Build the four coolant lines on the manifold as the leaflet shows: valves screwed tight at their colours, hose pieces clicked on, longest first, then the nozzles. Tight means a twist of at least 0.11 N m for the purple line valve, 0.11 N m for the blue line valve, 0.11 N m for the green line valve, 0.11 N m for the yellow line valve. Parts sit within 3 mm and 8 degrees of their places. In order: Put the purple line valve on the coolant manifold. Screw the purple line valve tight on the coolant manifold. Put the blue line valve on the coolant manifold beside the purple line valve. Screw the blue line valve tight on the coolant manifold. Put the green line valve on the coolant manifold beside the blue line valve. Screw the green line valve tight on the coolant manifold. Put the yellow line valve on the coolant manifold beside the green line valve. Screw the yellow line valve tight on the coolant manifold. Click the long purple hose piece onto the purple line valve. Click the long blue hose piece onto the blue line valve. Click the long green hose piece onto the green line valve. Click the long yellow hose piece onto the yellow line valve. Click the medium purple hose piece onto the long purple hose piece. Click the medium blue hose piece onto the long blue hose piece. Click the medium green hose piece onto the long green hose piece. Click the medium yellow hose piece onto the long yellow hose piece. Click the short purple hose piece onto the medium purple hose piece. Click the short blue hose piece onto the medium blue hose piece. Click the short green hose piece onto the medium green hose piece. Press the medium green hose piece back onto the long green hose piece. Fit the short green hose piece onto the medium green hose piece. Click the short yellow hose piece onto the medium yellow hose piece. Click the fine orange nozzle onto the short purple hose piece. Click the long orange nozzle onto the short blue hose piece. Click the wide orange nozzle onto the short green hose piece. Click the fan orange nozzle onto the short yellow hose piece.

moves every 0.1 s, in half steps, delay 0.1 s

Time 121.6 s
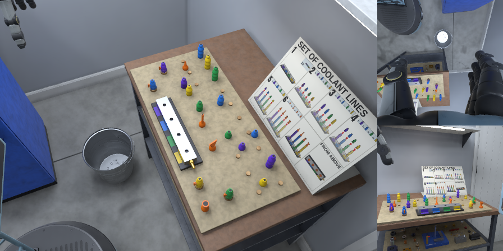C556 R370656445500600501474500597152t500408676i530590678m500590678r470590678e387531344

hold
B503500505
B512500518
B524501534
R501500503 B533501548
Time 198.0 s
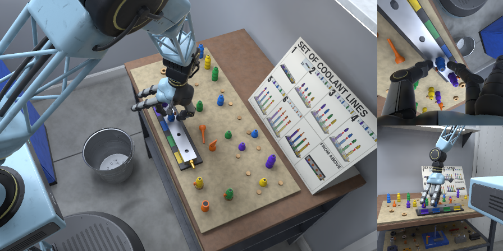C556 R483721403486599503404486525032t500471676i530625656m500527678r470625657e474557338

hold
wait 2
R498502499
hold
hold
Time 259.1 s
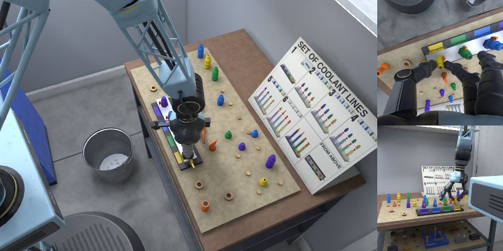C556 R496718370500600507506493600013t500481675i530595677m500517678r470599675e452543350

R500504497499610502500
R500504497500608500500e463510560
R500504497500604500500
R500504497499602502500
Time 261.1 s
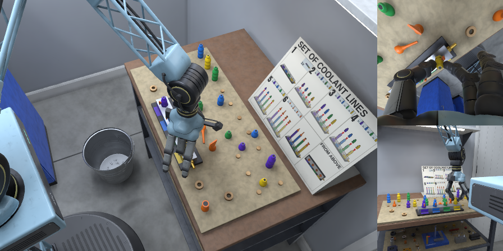C556 R496718369498600494458494409013t500480675i530595677m500516677r470599675e417571406

R504504498500560500500
R504504498500536500500e501518513
R504504498500514500500
hold
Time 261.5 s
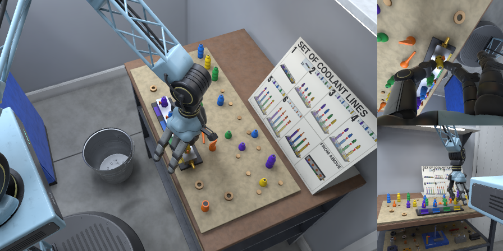C556 R496718369495600495429493430013t500480675i530595677m500516677r470599675e416576410

hold
Rt500515494m500476489
R504502498t500501499m500497499
R504500498t500499500m500500501
R502498497m500499500
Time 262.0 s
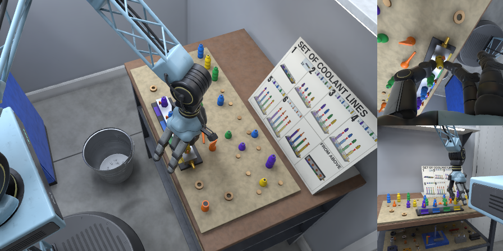C556 R496718369495600495429493430014t500480675i530595677m500518678r470599675e416576410

R502490497t500499500m500500499
R501480498500492500500t500499500m500500499
R499482502497458500500t500496500m500504499
R498490506496422502500t500493500i500515492m500508500r500512492e489478487
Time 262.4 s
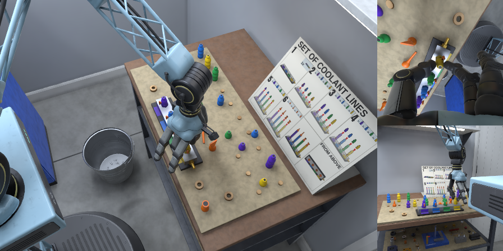C556 R496716369496600495430494429017t500478675i530595677m500518677r470599675e416575409

R497496510493402502500t500494501i500520488r500519488
R496500512489396502500i500521487m500505501r500519487
R496500509491400498500i500516489r500513490
R496500505494406498500i500510492e497458470
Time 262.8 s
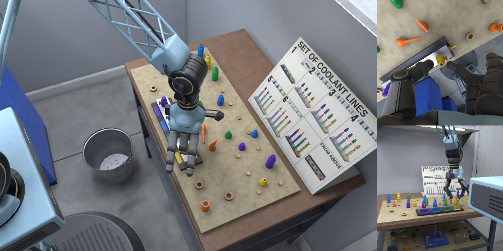C556 R496715370499599488491488401030t500472675i530613666m500526678r470617664e413569406

R498498499498412499500t500499500i500505495r500505496
R497500498498416499500i500504496
R498500496500418497500r500505496
R497498498501420498500i500505496r500504496e536448434
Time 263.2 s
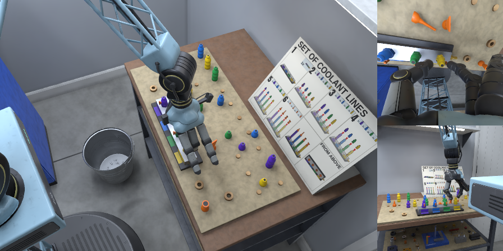C556 R496715371508599488556485419032t500471676i530620662m500527678r470620661e416558397

R500498497500420500500i500505496r500503497
R498500496500422500500
R500498497500428500500
R501498496500434500500
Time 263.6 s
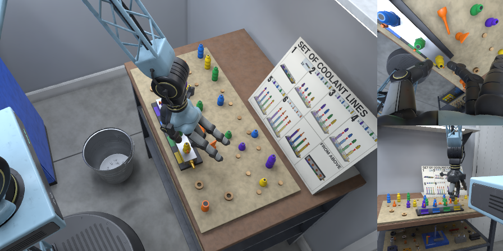C556 R495715371514599494593485466032t500471676i530624658m500527678r470624657e425548382

R500500497501436498500
R500500497503436500500
R502498494502438501500
R501498496502438501500
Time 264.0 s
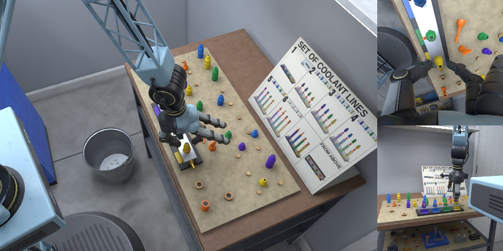C556 R495715371515599502598485516032t500471676i530623658m500527678r470625657e435541366

R500500497500436500500
R502498497500434500500
R502500497502432501500
R502500497502426501500
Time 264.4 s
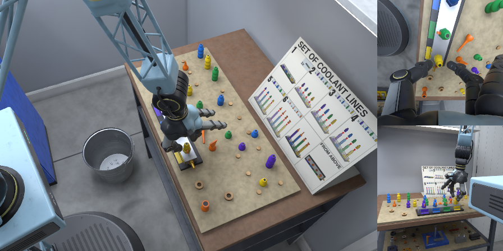C556 R495715370512599509574485565032t500471676i530623658m500527678r470625657e446539348

R502500497502418501500
R502500497499410502500
R502500497499402502500
R503500500502396501500e538512451
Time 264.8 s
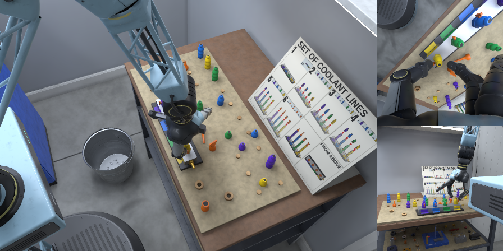C556 R496715370505599513528486595032t500471676i530623658m500527678r470625657e452539339

R504500498502394501500
R503500500502392501500
R503502500500392500500
R504502501500394500500
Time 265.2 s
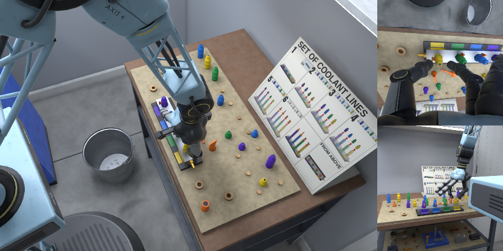C556 R496714370493599512450486585032t500471676i530623658m500527678r470625657e460542330

R502502504499394502500
R500506503499394502500e525522493
R500516503500400500500
R500524503500412500500
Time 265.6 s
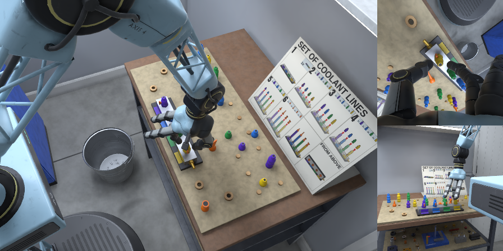C556 R496715370486599503403486521032t500471676i530623658m500527678r470625657e466546326

R500526503500444500500
R499522502499476502500
R498512499500494500500
hold
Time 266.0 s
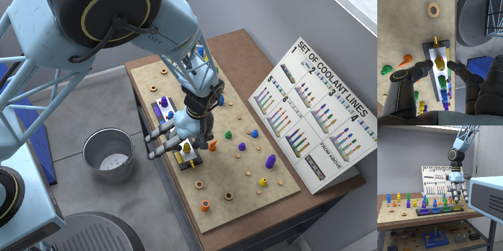C556 R496720371486599496404485476032t500471676i530623658m500527678r470625657e472551326

hold
hold
Rt500502500m500498500
Rt500505500m500494500
Rt500508500m500491500
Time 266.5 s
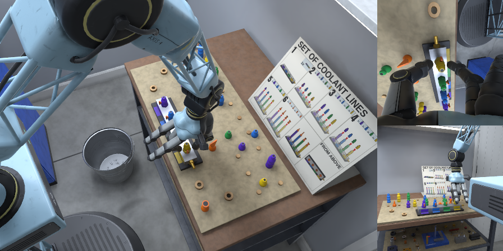C556 R496721371486599497404486476032t500471676i530623658m500526678r470625657e472552326

Rt500510500m500489500
Rt500506500m500495500
Rt500505498i500501499m500490496r500499501
Rt500515493i500498502m500474487r500493506
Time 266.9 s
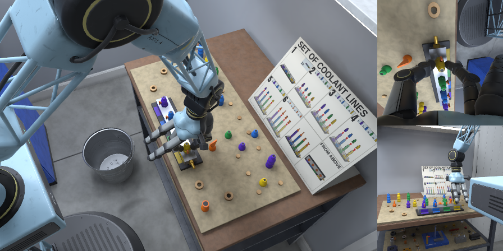C556 R496721371486599497404486476019t500477676i530623658m500520679r470625657e472551326

Rt500525487i500494505m500460477
R500500500500504500500t500527487i500491507m500459476r500492506
R500498500500524500500t500527487i500491507m500458475r500492506
R501498498500550500500t500526488i500494504m500458476r500492506
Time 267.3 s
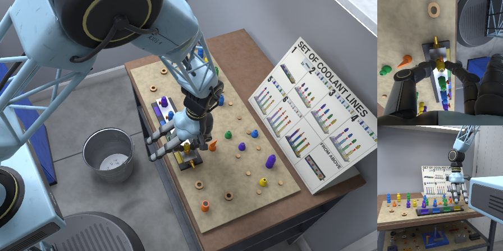C556 R496721370486599497404486477015t500480675i530616665m500518678r470618663e472551326

R500498497499578502500i500497502r500492505
R500498497499600502500r500492505e483486513
R500498497500608500500r500492505
R498498496500608500500r500492505
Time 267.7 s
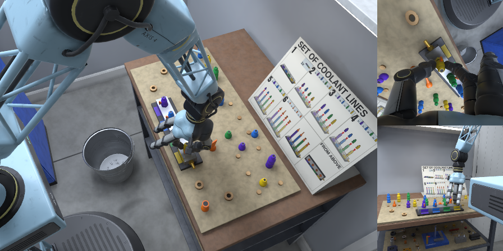C556 R496721370487599504406486531015t500480675i530606672m500518678r470608670e469549328

R498498496502606501500r500492504
R498498496502606501500
R498498496500608500500i500502498r500496502
R497498498500608500500r500496501
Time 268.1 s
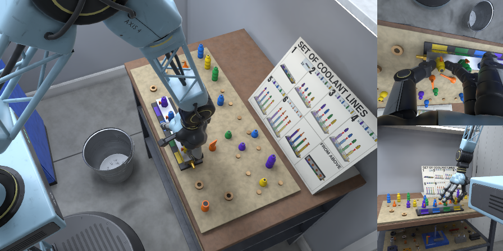C556 R496721370495599513459486590015t500480675i530606672m500518678r470598675e464546331

R497498498502606501500e466488542
R497498498502604501500
R498498499500598500500
R498498499500592500500
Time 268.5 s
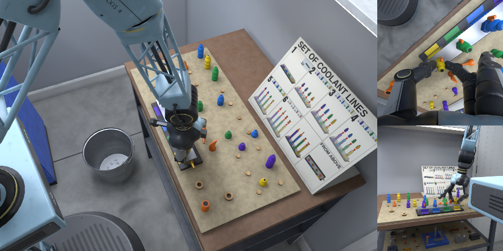C556 R495721370505599513538486591015t500480675i530602674m500519678r470594676e457543341

R498498499500582500500
R498498499500572500500
R500498500500566500500
R500498500500562500500
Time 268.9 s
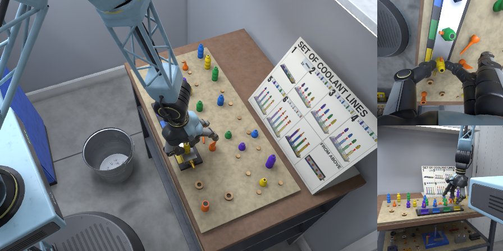C556 R495721370512599507585486551015t500480675i530602674m500518678r470594676e449543354

R500498500498560499500
R500498500498560499500
R500498500498558499500e447520575
R500498500500560500500
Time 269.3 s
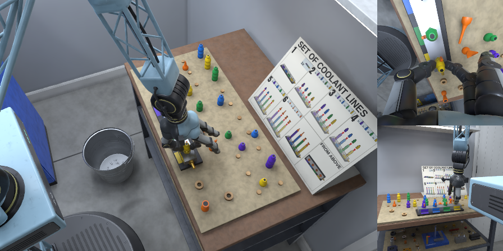C556 R495721370514599501599486506015t500480675i530602674m500518678r470594676e440546368

R500498500498562499500e445530578
R500498500498562499500e442536579
R500498500498564499500
R500498500500570500500e444548576
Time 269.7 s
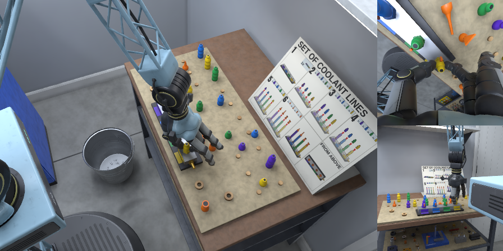C556 R495721370513599494591486460015t500480675i530602674m500518678r470594676e429552384

R502498501500574500500
R502498501498576499500
R502498501498578499500
R503498500499580502500e468556556
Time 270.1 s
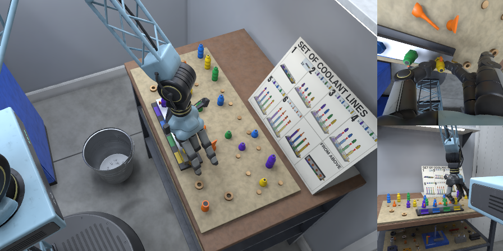C556 R496721369508599489556486418015t500480675i530602674m500518678r470594676e419563399

R503498500499582502500
R503498500500584500500
R504498498500586500500e496548532
R504498498499588502500
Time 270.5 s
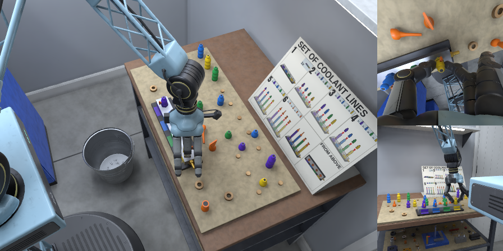C556 R496721369500599486497486401015t500480675i530602674m500518678r470594676e415574409

R504498498499586502500
R504498498500574500500e508530513
R504498498500556500500
R504498498499532502500
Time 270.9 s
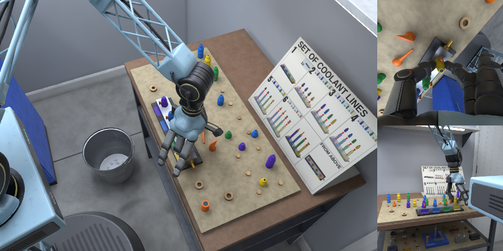C556 R496721369491599489439486422015t500480675i530602674m500518678r470594676e416583414

hold
hold
hold
Rt500513495i500503498m500477490
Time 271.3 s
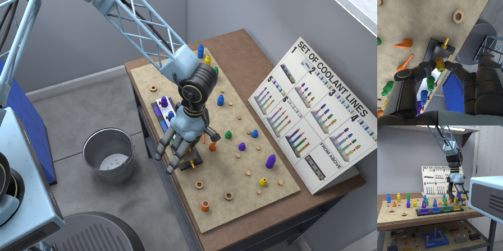C556 R496721369490599490428485432015t500480675i530602674m500518678r470594676e417585414

R501496498t500499500i500501500m500499500
R501494498m500501500
R502492497500498500500
R501484498500488500500t500500499m500500499
R499478502500474500500t500499500m500500499r500502499
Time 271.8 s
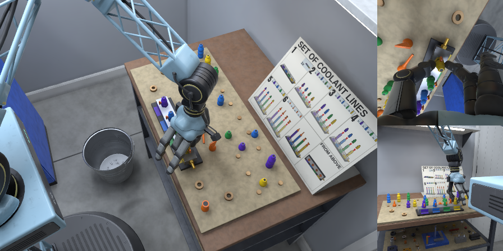C556 R496720369490599490428486432019t500478675i530602674m500521679r470594676e417584414

R496476505500444500500t500494500i500505497m500505499r500507497e477470491
R495480506500418500500t500493501i500513491m500507500r500515492e473460485
R496488509500408497500i500515489r500521488e479454477
R497496508500408497500i500509493e486452472
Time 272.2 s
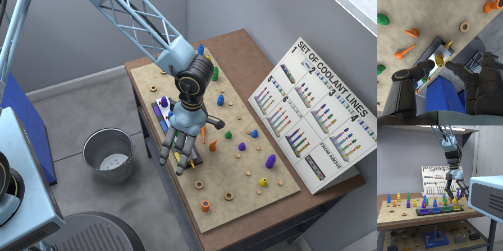C556 R496716370494599487461486409027t500474675i530607671m500524678r470601673e413577411

R495500506498410499500i500511491m500501500r500512492e495452466
R496500502498412499500r500509493e504448461
R497498500501414498500i500507494r500507494
R497498498501418498500
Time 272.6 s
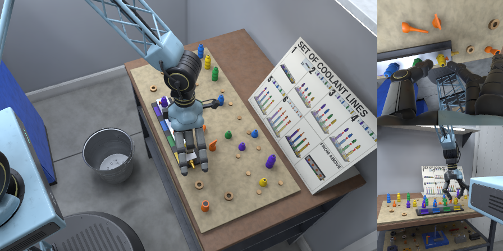C556 R496715371504599486528485405032t500471676i530621660m500527678r470620661e412566404

R498498496501420498500
R496500495498420499500r500501499
R498498496498422499500e539452434
R500498497500424500500
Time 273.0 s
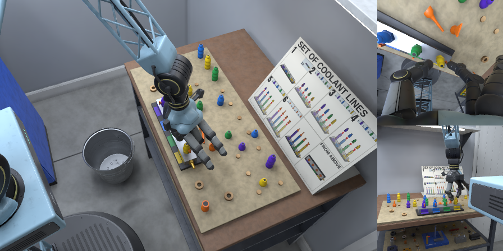C556 R495715371512599491579485440032t500471676i530625657m500527678r470624657e419553391

R500498497503426500500
R499500494502432501500
R501498496500436500500
R501498498500436500500
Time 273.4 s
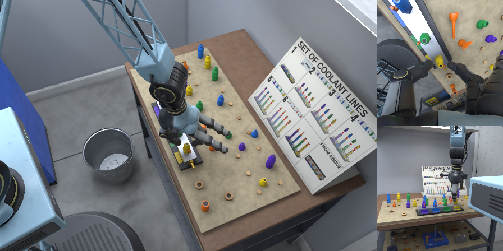C556 R495715370514599498599486492032t500471676i530625657m500527678r470624657e430544374

R501500496500436500500
R501500496502436501500
R500500497502436501500
R501498496502434501500
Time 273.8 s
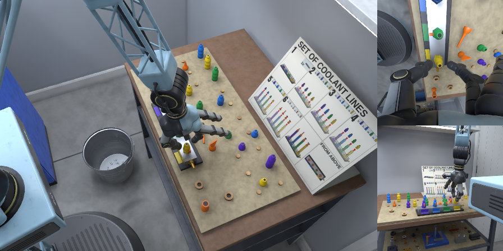C556 R495715370513599505591486540032t500471676i530625657m500527678r470624657e440540359

R501498496502430501500e538496438
R502500497502428501500
R504500498500420500500
R504500498500406500500
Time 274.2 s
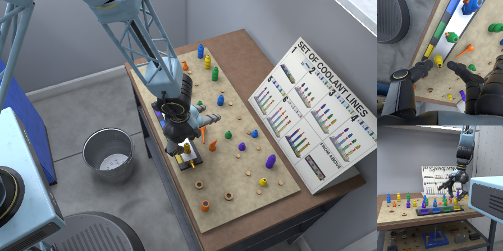C556 R495715370509599511558486580032t500471676i530625657m500527678r470624657e448539347

R502500497502398501500
R504500498502394501500
R503500500502392501500e536514462
R504500501502392501500
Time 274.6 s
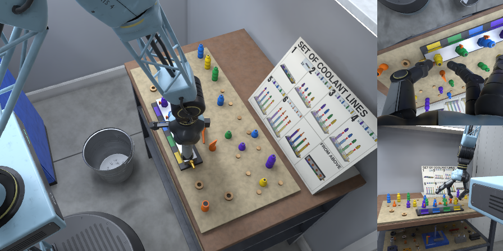C556 R496715370499599514486486598032t500471676i530625657m500527678r470624657e456541335

R502500501499392502500
R503500500499390502500
R502500504500390500500
R500502503500392500500
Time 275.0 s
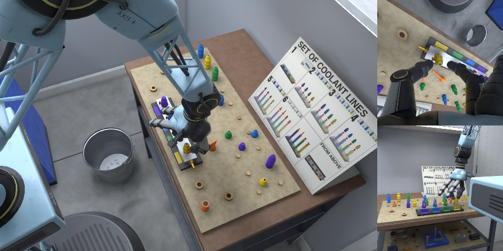C556 R496715370488599508417486555032t500471676i530625657m500527678r470624657e463544329

R500508503500404500500e521518498
R500520503500428500500e521520508
R500528503499456502500
R500526500499480502500
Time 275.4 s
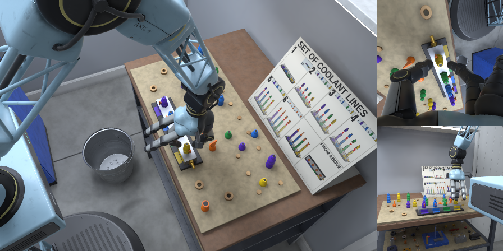C556 R496717371486599498402486487032t500471676i530625657m500527678r470624657e468548328

R498518499
hold
hold
hold
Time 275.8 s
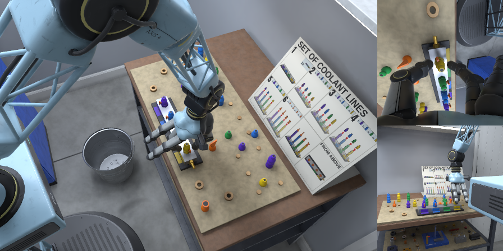C556 R496721371485599497404485478032t500471676i530625657m500527678r470624657e471551329

Rt500503500m500497500
R500500500t500506500m500494500
Rt500509500m500491500
Rt500511500m500489500
Rt500506498i500498502m500491497r500498502
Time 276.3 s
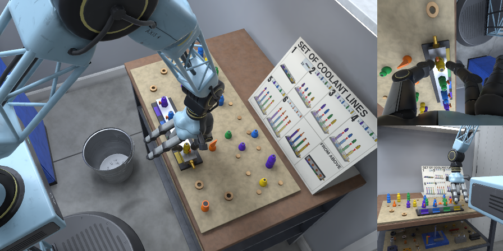C556 R496721371486599497404485478022t500476676i530625657m500522678r470624657e471551329

Rt500515494i500493506m500476489r500495505
Rt500524488i500493506m500462479r500493506
Rt500527487i500492506m500460477r500492506
R500498500500510500500t500528486i500492506m500459476r500492506
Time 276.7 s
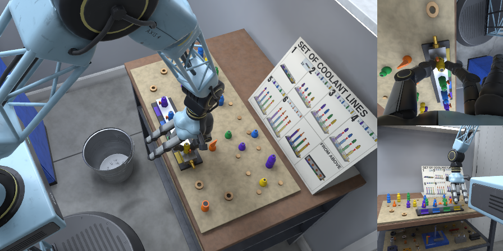C556 R496721371486599497403485478015t500480675i530619661m500518678r470621661e471551329

R501498498500532500500i500492506r500492506
R501498498500558500500i500492505r500492505
R500498497500586500500t500527487i500492505r500492505
R501498496500602500500i500492505r500492505
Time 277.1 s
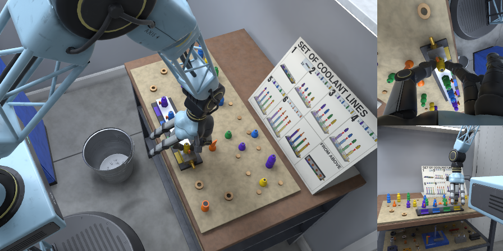C556 R496721370485599500401485502015t500480675i530610668m500518677r470610668e470550329

R498498496500608500500i500492505r500492505e476482512
R498498496500608500500i500493504r500492504
R498498496500608500500
R498498496500606500500
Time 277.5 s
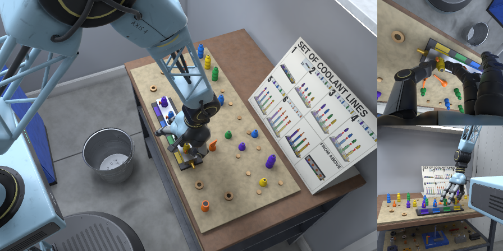C556 R496721370490599511433485573014t500480675i530601674m500518677r470600674e466547332

R497498498500606500500i500498501r500496501
R497498498500606500500
R497498498500608500500
R498498499500604500500
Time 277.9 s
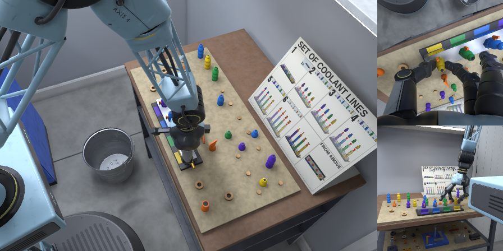C556 R496721370501599515508485599014t500480675i530598675m500518677r470595676e460544337

R498498499500596500500
R498498499500588500500e455496571
R500498500500578500500e454500573
R500498500498570499500
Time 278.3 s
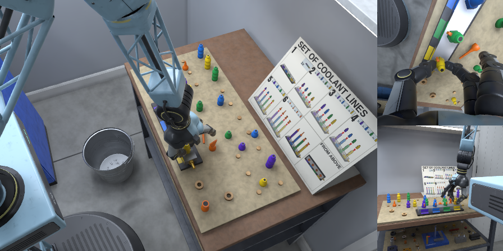C556 R495721369511599510572485568014t500480675i530598676m500518677r470594676e453543348

R500498500498564499500
R500498500500560500500e457508565
R500498500500560500500e459510559
R500498500499560502500
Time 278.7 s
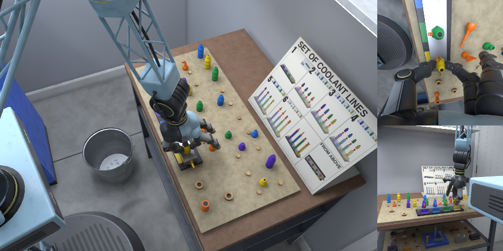C556 R495721369514599504596485523014t500480675i530598676m500518677r470594676e444545363

R500498500499558502500
R500498500498560499500
R502498501498562499500
R502498501500562500500
